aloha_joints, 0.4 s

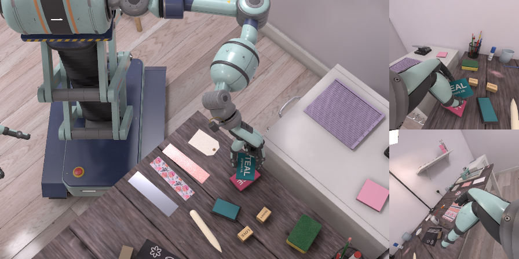R joints 51 37 -35 134 30 -78 116, 542 -72 270, 42 82 -38, 89 -46 -1, 96, tips 15 -12 123, 21 106 124, 4 106 125, -13 107 122. L joints 55 89 -56 115 -137 78 -55, 513 550 122, 51 -6 -86, -12 -99 0, 32, tips 16 -13 124, 14 -75 125, 6 -45 63, -10 -42 56. Torso joints 263. Camera 1125 413 1597, -44 -1 -90, 0 100 -1
[0.963, 1.545, -0.975, 2.010, -2.399, 1.368, -0.957, 0.33, 0.016, -0.013, 0.124, 0.014, -0.075, 0.125, 0.006, -0.045, 0.063, -0.010, -0.042, 0.056, 0.887, 0.644, -0.607, 2.338, 0.529, -1.360, 2.027, 1.00, 0.015, -0.012, 0.123, 0.021, 0.106, 0.124, 0.004, 0.106, 0.125, -0.013, 0.107, 0.122, 0.263]

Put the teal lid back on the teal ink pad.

[1.215, 1.490, -1.206, 1.987, -2.399, 1.397, -0.966, 0.17, 0.017, -0.027, 0.123, 0.016, -0.063, 0.123, 0.006, -0.045, 0.063, -0.010, -0.043, 0.055, 0.888, 0.644, -0.606, 2.338, 0.531, -1.361, 2.027, 1.00, 0.015, -0.012, 0.123, 0.021, 0.106, 0.124, 0.004, 0.106, 0.125, -0.013, 0.107, 0.122, 0.262]
